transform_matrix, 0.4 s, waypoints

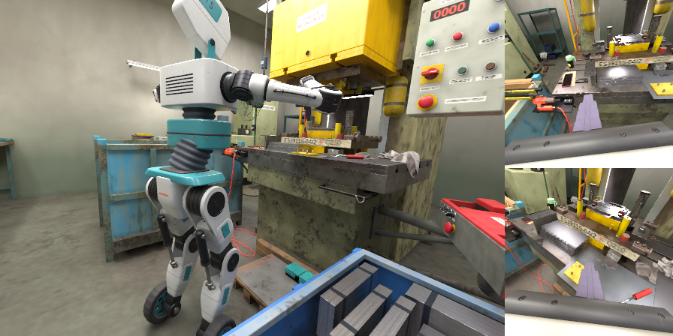R 617 -302 1003, 80 19 -57, 23 -97 1, 0. L 580 227 1046, 85 -15 -50, -17 -99 0, 0. Base. Camera -628 -729 890, 83 54 -16, 55 -83 4
right matrix: 0.553 0.233 0.800 0.617 0.140 -0.972 0.187 -0.302 0.822 0.008 -0.570 1.003; gripper: 0.000
left matrix: 0.491 -0.172 0.854 0.580 -0.086 -0.985 -0.149 0.227 0.867 -0.001 -0.498 1.046; gripper: 0.000
base: 0.000 0.000 0.000

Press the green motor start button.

right matrix: 0.379 -0.048 0.924 0.562 -0.008 -0.999 -0.049 -0.431 0.925 0.011 -0.379 1.083
left matrix: 0.489 -0.172 0.855 0.579 -0.087 -0.985 -0.149 0.227 0.868 -0.001 -0.497 1.047
